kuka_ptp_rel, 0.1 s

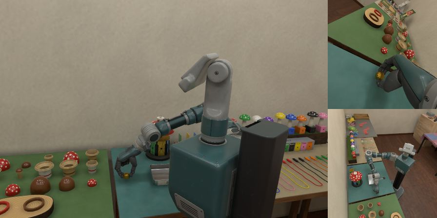R joints 98 45 -110 116 71 -41 29, 493 -20 41, 0 0 -100, 63 78 0, 22, tips 15 27 124, 24 64 125, 6 63 125, -10 43 56, -22 42 51. Torso joints 594. Base. Camera -314 581 653, 67 -68 -29, -70 -71 5

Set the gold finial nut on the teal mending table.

GRIP(7.0)
SET_thumb({thumb_x -2.1, thumb_y -6.0, thumb_z 1.8})
SET_index({index_x 0.1, index_y 3.7, index_z 0.8})
SET_middle({middle_x 0.1, middle_y 3.4, middle_z 0.9})
